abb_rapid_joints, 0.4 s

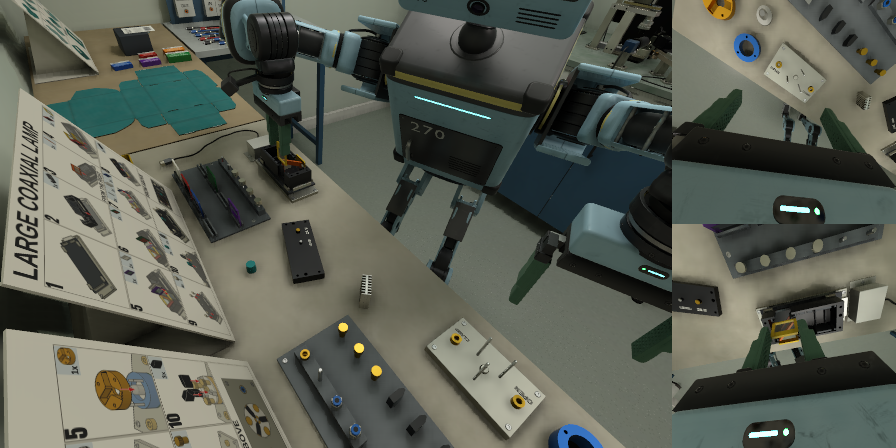R joints 145 59 -94 118 -73 98 -98, 436 -279 971, 0 -1 -100, -39 -92 1, 38. L joints 144 32 -92 64 102 -107 33, 617 273 1049, 0 0 -100, 0 -100 0, 110. Torso joints 323. Base. Camera 912 133 1349, -63 -34 -70, -52 85 6
T_ROB_R: MoveAbsJ [145.4,59.5,-94.5,118.5,-73.0,98.4,-97.5], vmax, fine, tool0;
T_ROB_R: g_MoveTo 37.7;
T_ROB_L: MoveAbsJ [144.2,32.5,-92.1,63.5,102.1,-106.6,32.6], vmax, fine, tool0;
T_ROB_L: g_MoveTo 110.0;
Set_torso [322.8];
Set_base [0.0,0.0,0.0];

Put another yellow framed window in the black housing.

T_ROB_R: MoveAbsJ [143.9,59.5,-95.0,119.0,-74.5,97.1,-97.3], vmax, fine, tool0;
T_ROB_R: g_MoveTo 0.0;
Set_base [-0.1,0.0,0.0];
